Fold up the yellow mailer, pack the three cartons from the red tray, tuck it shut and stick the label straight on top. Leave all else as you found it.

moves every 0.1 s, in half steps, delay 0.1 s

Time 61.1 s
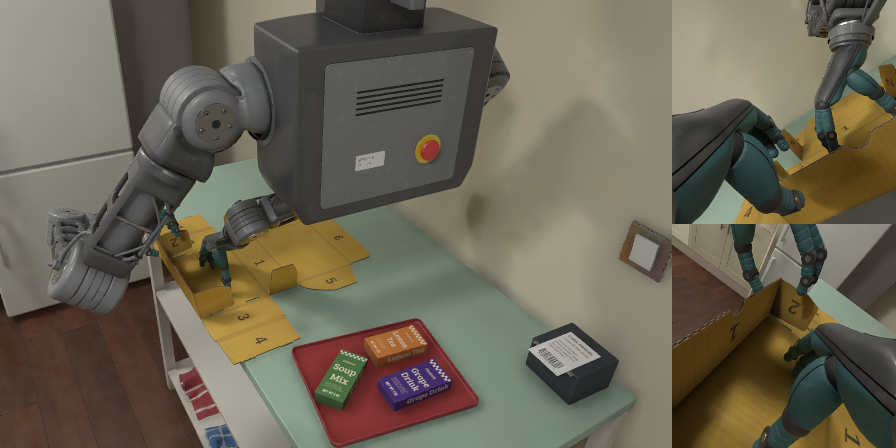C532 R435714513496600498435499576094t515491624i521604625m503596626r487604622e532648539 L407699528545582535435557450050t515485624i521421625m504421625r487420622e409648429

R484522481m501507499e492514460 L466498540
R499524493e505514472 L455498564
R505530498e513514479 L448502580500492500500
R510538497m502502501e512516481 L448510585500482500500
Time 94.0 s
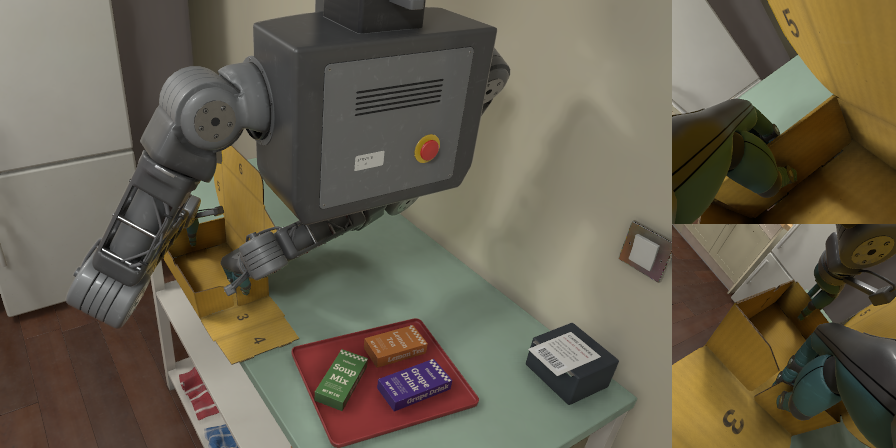C532 R457708497508597523435487575000t510540623i521552626m505552624r487550623e538656528 L420710546503599516535514407002t517461623i522442625m505445625r488448622e417652426

R504500506t507525489i498482492m500494497r501495498
R504500506t502509497i499494498m500498499r500498499
Rt499499500i499501500m500501500r500501500
R502504501t499497500i499503500m500503500r500504500
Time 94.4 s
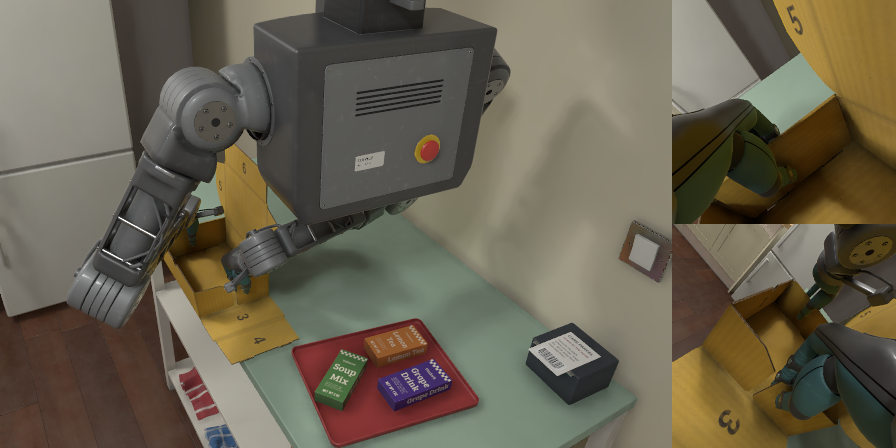C532 R457707497508597523435488575000t510539623i521554627m505552624r487550623e539656528 L420710546503599516535514407002t517461623i522442625m505445625r488448622e417652427

Rt500495500i500504500m500505500r500505500
Rt502488500i500516499m500513500r500516499
Rt504488500i499514499m500511501r501513499
Rt504494501i499508499r501509499
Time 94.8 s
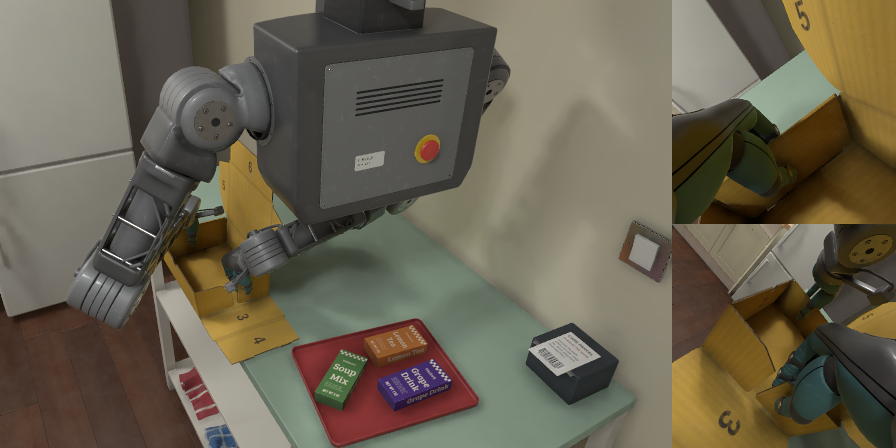C532 R457707497508597523435488575021t512529624i521566626m505563624r487563622e539656528 L420710546503599516535514407002t517461623i522442625m505445625r488448622e417652426

Ri500500499m499502501r500503500
Rr500501500
hold
Ri500499500
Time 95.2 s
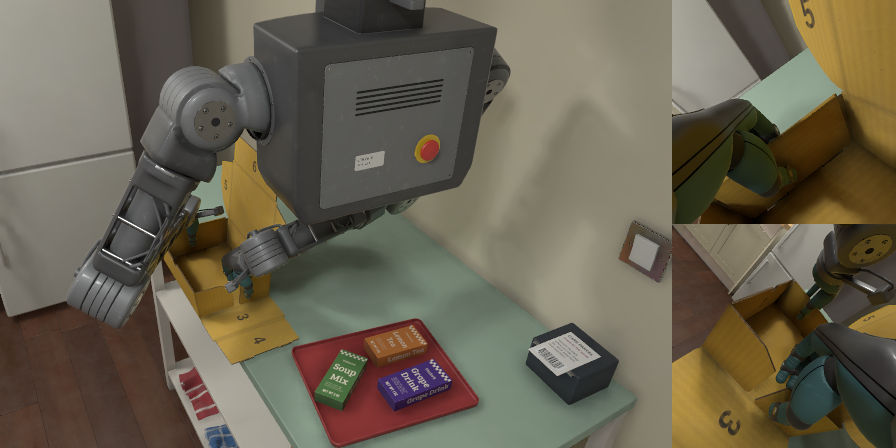C532 R457707497507597523435488575023t514528625i521566625m504565625r488566622e539656528 L420710546503599516535514407002t517461623i522442625m505445625r488448622e417652427

R501500498
R492498493500496500500e499504487
R481494484498494499500e500508472
R475494477499492497500e498510462
R473492476498492499500e497510460
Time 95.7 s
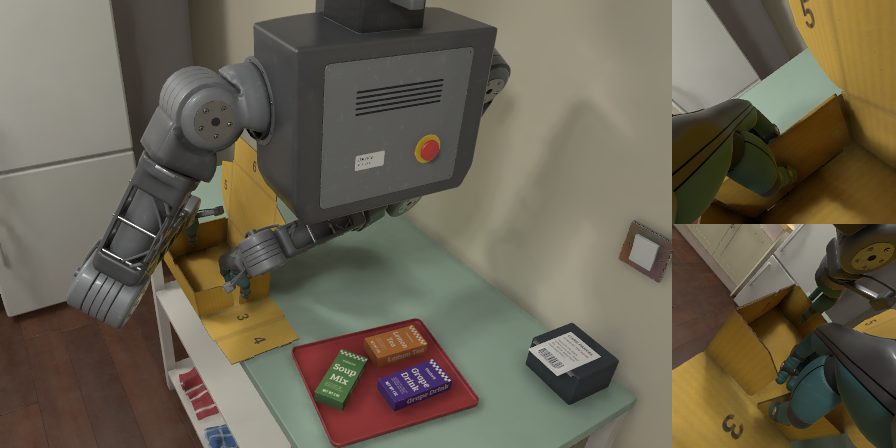C532 R454706495507597522433488573023t514528625i521565625m504565625r488566622e539657524 L420710546503599516535514407002t517461623i522442625m505445625r488448622e417652427

R475492477498492499500e499508461
R478492480498492499500e500508463
R486496488e499504476
hold
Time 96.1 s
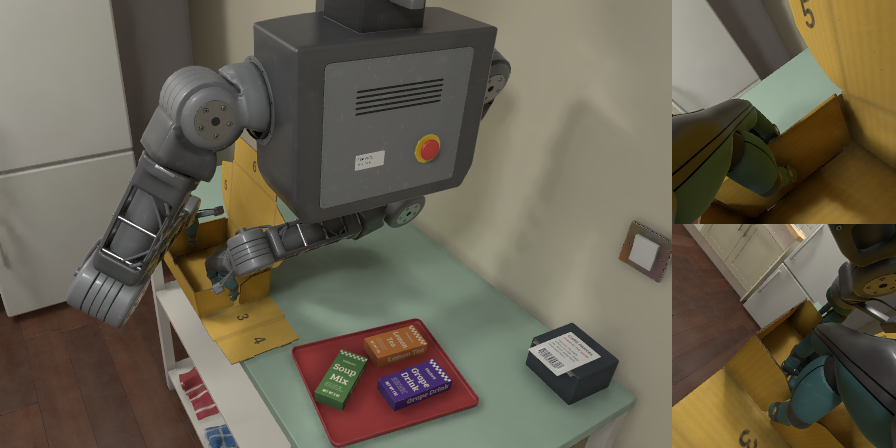C532 R449705491507597522428490569023t514528625i521565625m504565625r488566622e538658516 L420710546503599516535514407002t517461623i522442625m505445625r488448622e417652427

hold
Rt501506500i500496500m500495500r500495500
hold
Ri500496500m500495500r500495500
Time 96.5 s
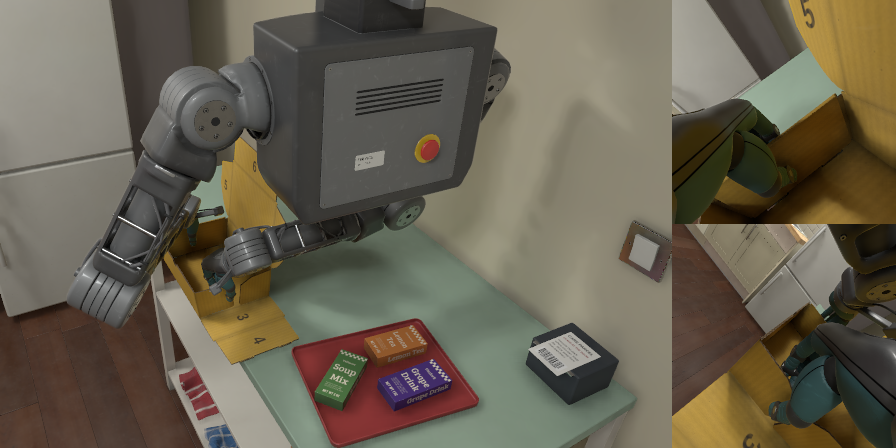C532 R448705490507597522428489569014t515533625i521562625m504561625r488562622e538658516 L420710546503599516535514407002t517461623i522442625m505445625r488448622e417652427

Rt500505500i500496500m500495500r500495500
Rt500505500i500496500m500495500r500495500
Rt500505500i500496500m500495500r500495500
Rt500505500i500495500m500495500r500495500
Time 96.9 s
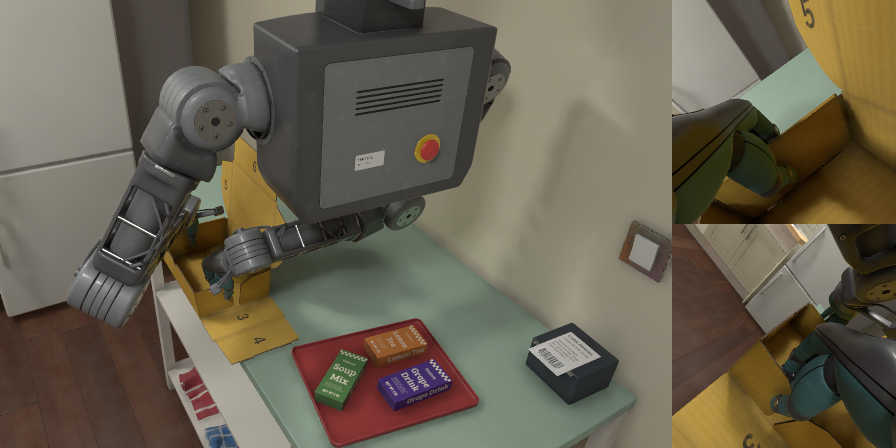C532 R448705490506597522428489569004t515538625i521558625m504556625r488556622e538658516 L420710546503599516535514407002t517461623i522442625m505445625r488448622e417652427

Rt500505500i500495500m500495500r500495500
Rt500501500i500498500m500498500r500495500
Rt501513495i499493497m500498498
Rt503525488i499486494m501495497
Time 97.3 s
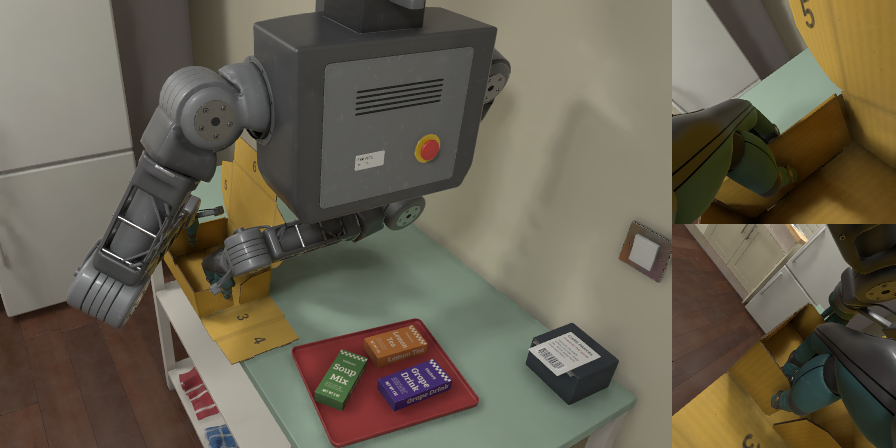C532 R448705490506597522428489569000t515539625i521556626m504552625r488551622e538658516 L420710546503599516535514407002t517461623i522442625m505445625r488448622e417652427

Rt504534481i499481490m501492495
Rt504530483
Rt503530484i499479490m501490495r500499500
Rt503529485
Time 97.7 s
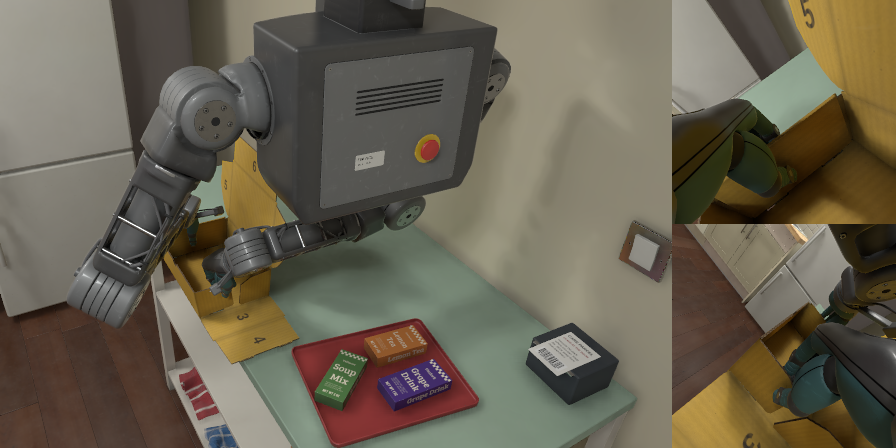C532 R449705490507597522428489569000t516543623i520556625m504553625r488551622e538658516 L420710546503599516535514407002t517461623i522442625m505445625r488448622e417652427

Rm500490495
hold
hold
R503502499
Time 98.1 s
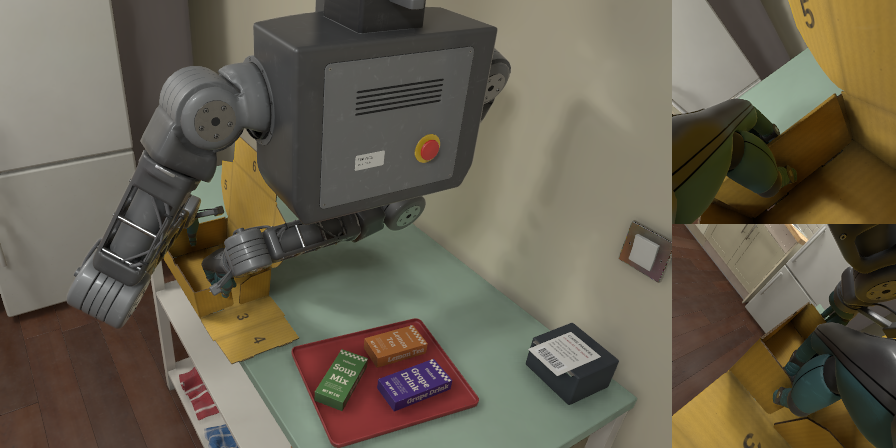C532 R448705490506597522428489569000t515543623i519556625m503552625r488550622e538658516 L420710546503599516535514407002t517461623i522442625m505445625r488448622e417652427

R506506502
R508512507e514506493
R509514510e520508489
R510516508e520508489
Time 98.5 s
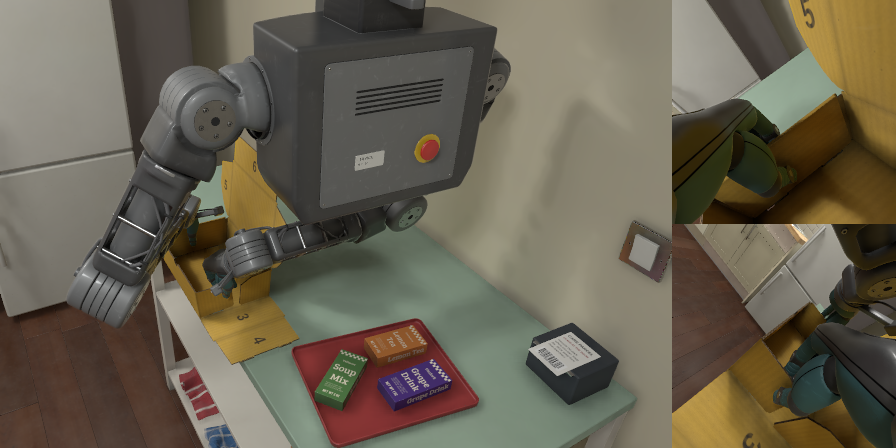C532 R449706491506597522428489569000t515543623i519556625m503553625r488550622e541659515 L420710546503599516535514407002t517461623i522442625m505445625r488448622e417652427

hold
R506508502
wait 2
L506524496504500502500
L507528494506500502500
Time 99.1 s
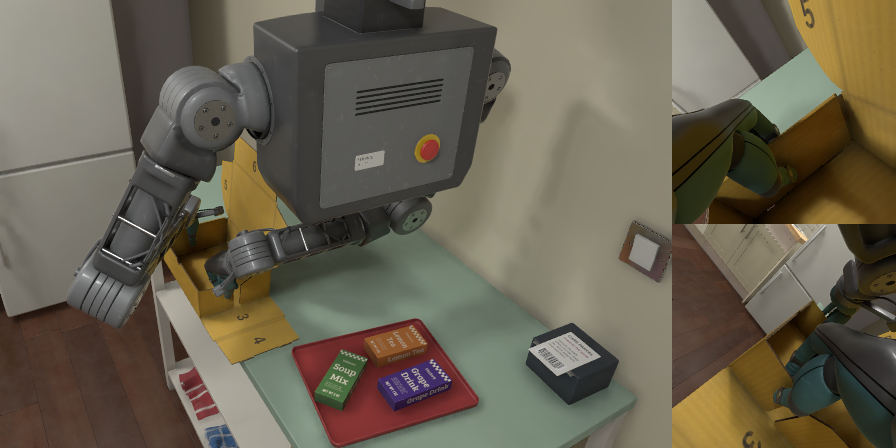C532 R449707492506597522428489569000t515543623i519556625m503553625r488550622e542660514 L420710546503599516535514407002t517461623i522442625m505445625r488448622e418652426

Rt503528485m502489494 L507534494507500505500e517506490
L507538492505498504500e518508492
L507538492504498502500
hold
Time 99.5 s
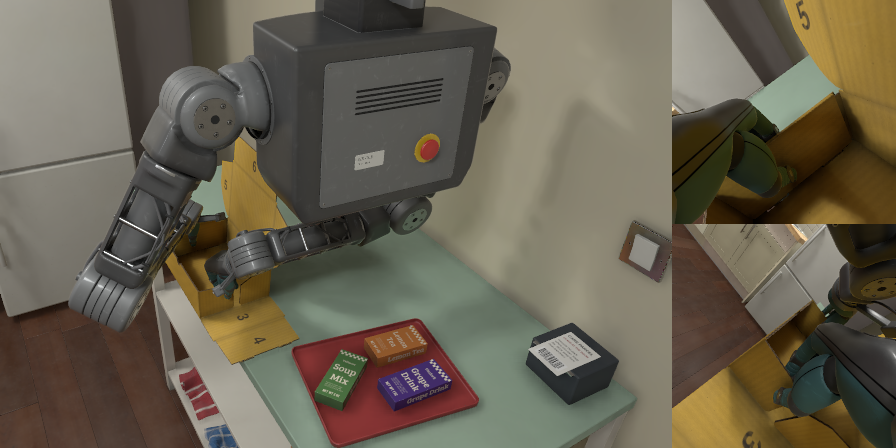C532 R449707492506597522428489569000t515543623i519556625m505553625r488550622e542660514 L420710546499597522534521408002t517460623i522442625m505445625r488448622e420652424

hold
L503520497t503470485i498520492m500510496r500505498
L502506501t501489496i499507498m500503499r500502499
L502504501t500501500i500499500m500499500r500499500
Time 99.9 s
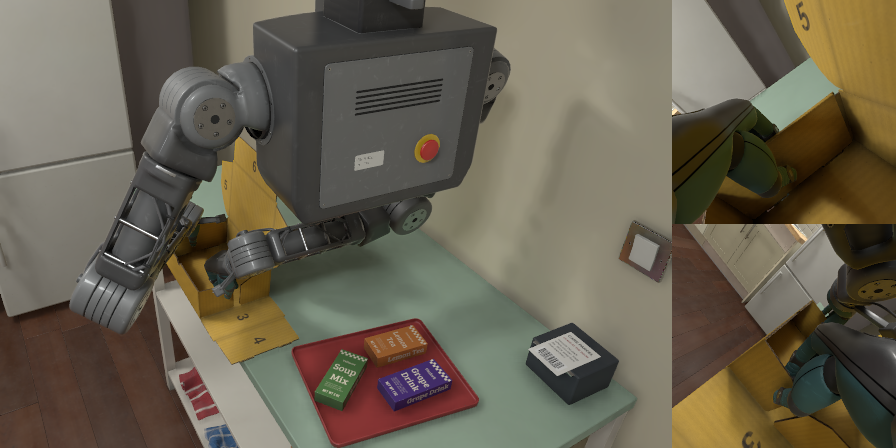C532 R449707492506597522428489569000t515543623i519556625m505553625r488550622e542660514 L420710546499598522534521408003t517460623i522441626m504444625r487447622e419652424

L502502501t500503500i500497500m501497500r500497500
L501486503495500496500t500505500i500495500m500495500r500495500
L500468504488500493500t499519500i500484499m500484499r500480500
L498452506487500490500t499530501i499473499m500472499r501468498
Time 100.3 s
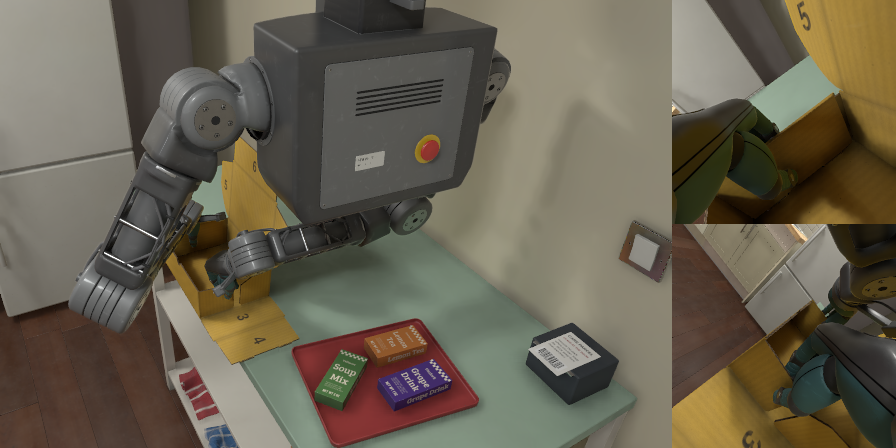C532 R450707492506597522428489569000t515543623i519556625m505553625r488550622e542660514 L420707546502598518534516408016t517467623i522434626m504438625r487440622e416651426

L498450504485500490500t499524501i499480500m500477500r500474499
L498452504484500491500i499491500m500487500r500487499
L497452507488504493500t499503500
L491462516494514498500
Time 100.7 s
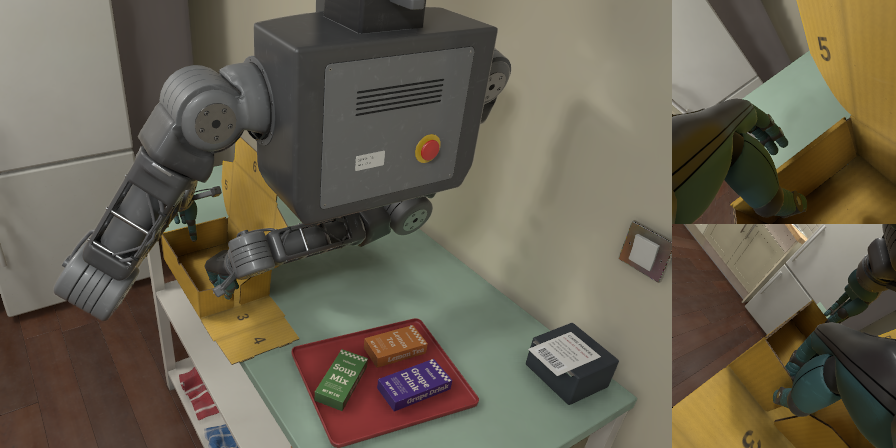C532 R449707492506597522428489569000t515543623i519556625m505553625r488550622e542660514 L420698547507599509535506406061t516491624i521415626m504415625r488415621e410649430

L484474524501524503500
L482486529508532507500
Rt502528486i500479490m500488493 L482492527510530508500
L489498517507520505500
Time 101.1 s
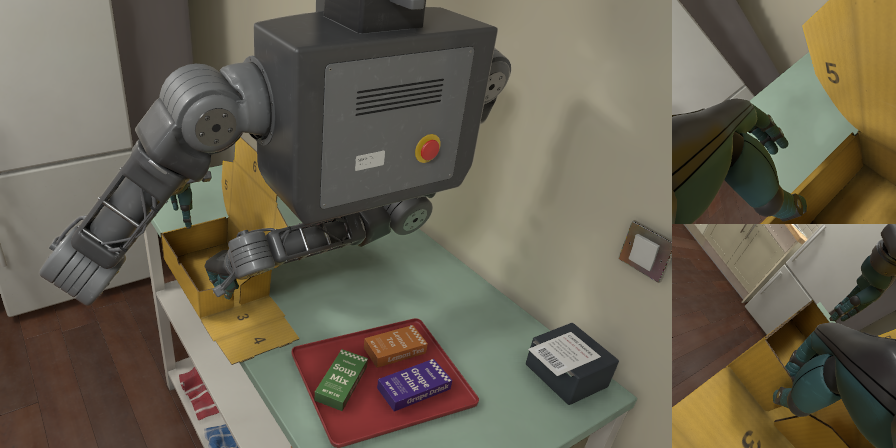C532 R449707492506597522428489569000t515543623i520556625m505553625r488550622e542660514 L416693552506599510515509402060t515490624i521416626m504415625r488415621e404644434

hold
Ri498481491 L500508500
L501516498
L501522498
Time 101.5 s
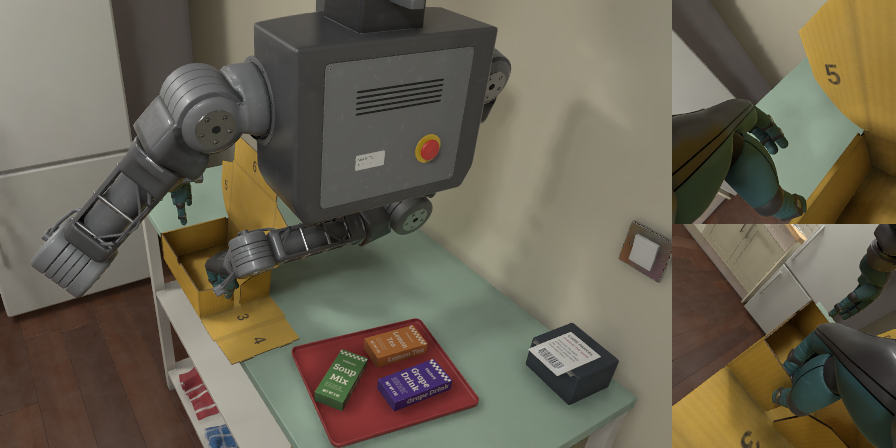C532 R449707492506597522429489569000t516543623i519556625m505553625r488550622e542660514 L415694553506599511511510401060t515490624i521416626m504415625r488415621e403644434

Ri502478490 L501522498
L503520499
L504528495
Ri498481491 L504534491
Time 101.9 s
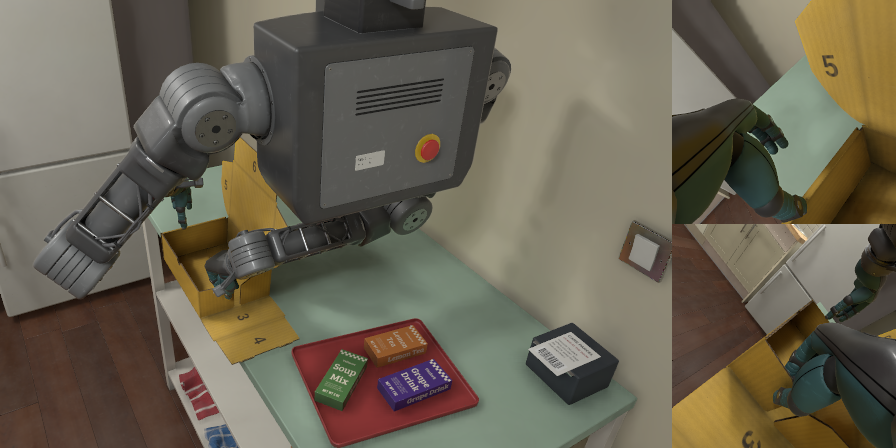C532 R449707492506597522429489569000t516543624i522555625m505553625r488550622e542660515 L415696554506599511512510401062t514493624i521416626m504415625r488415621e404644435

L505540489t501497501
Rt500528485i496483492 L505540489
Rt498530484i492487494m500490494 Lt501496501
L503538486t501495501
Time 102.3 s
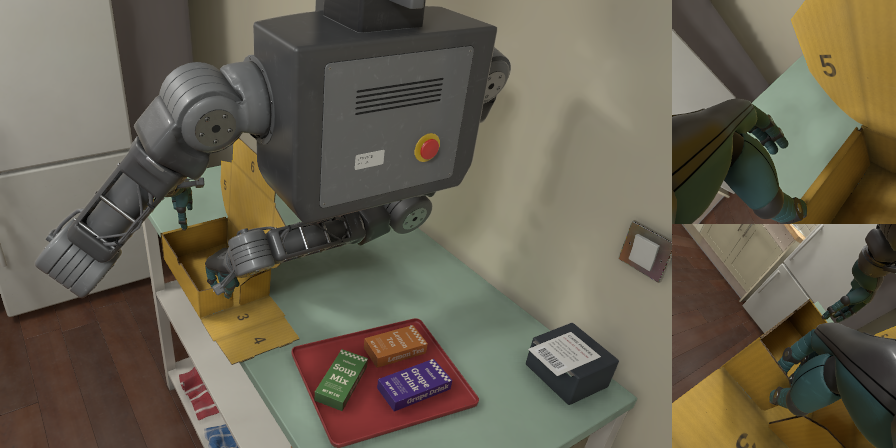C532 R449707493506597522429489570000t518542624i526555625m505552624r488550622e542660515 L415697554506599509512509401063t514494624i521416626m504415625r488415621e404644435

Rt500528486i495482492 L503538486504500500500t501495501
Ri497480491m499487493
Ri498479490 L505536489t501495502
Ri503478489m501488494
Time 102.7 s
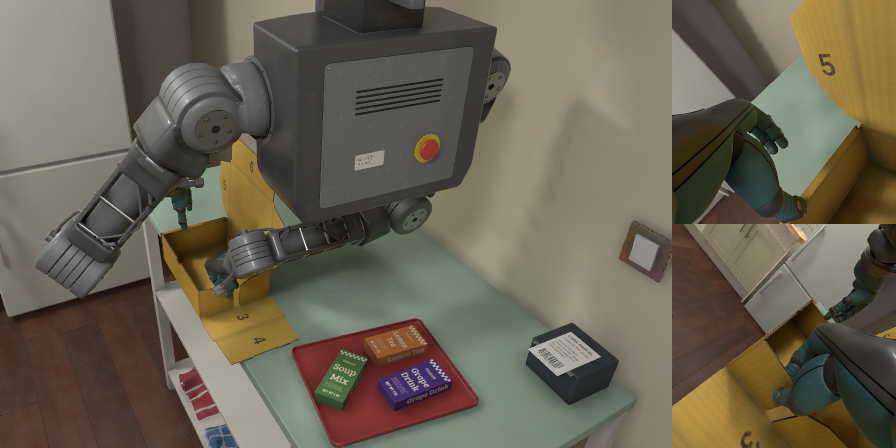C532 R449707492506597522428489569000t515543623i517556625m501553624r488550622e542660514 L415697553506599509512508401060t515491624i521416626m504415625r488415621e404644435

Rm504491495
Ri498480491 L505538489
Rm501489494
Rt500516494i500489496m500493497 Lt501495500
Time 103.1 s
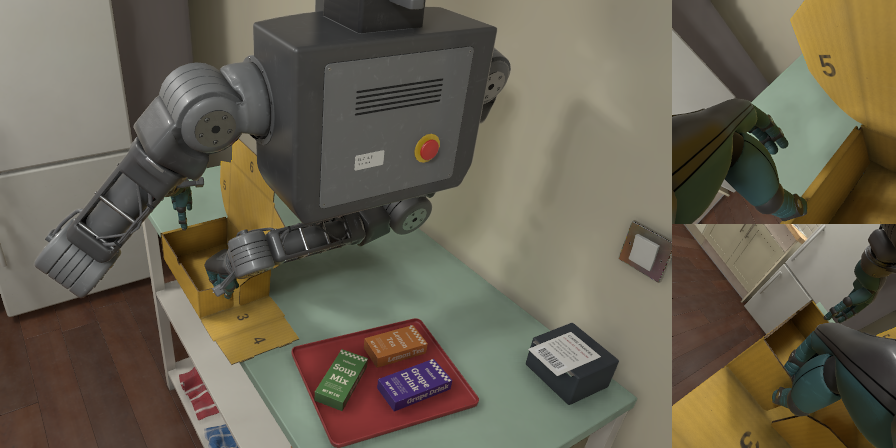C532 R449707492506597522429489569000t516543623i521556625m505553625r488550622e542660514 L415696553506599509512508401061t515492625i521416626m504415625r488415621e404644435

R500502494t500501500i499499500m500499500e504502491 L504538491
Rt500498500i499502500m499502500r500502500e504504484
R500502494t500496500i499504500m500504500r500505500 L504538491t501494500
R502492496t499490500i500509500m500510500r500514500
R501470498t499475500i500523499m500517500r500526501e504502491
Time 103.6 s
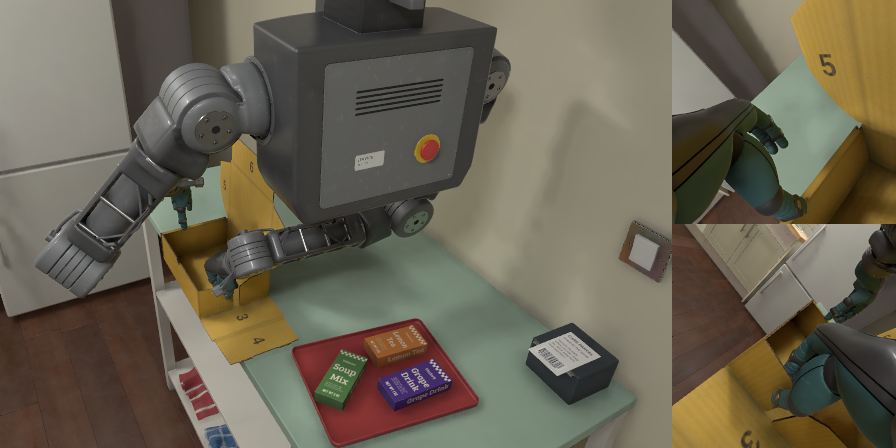C532 R449707492507597522428489569003t516539624i521559626m505556625r488553622e542660513 L415697553506599509512508401061t515491624i521416626m504415625r488415621e404644435

R504452491501498503500t499476500i500520499m500520500r500520500 Lt502495501
R506446474504494510500i500513499m499517500e518506482
R508454460507490520500r500508499e531510472
R508474447509486525500t500498500e540512466
